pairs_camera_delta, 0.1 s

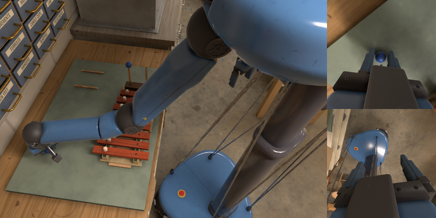R 361 -138 1146, -4 61 79, 83 -42 37, 94. L -468 159 983, -25 36 90, 79 -46 40, 36. Base. Camera 930, 4 -61 -79

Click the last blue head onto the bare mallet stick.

R: position x=+0 y=+0 z=+0 | L: position x=+0 y=+0 z=+0 rotation rx=+0.0 ry=-0.1 rz=+0.0 grip=-34
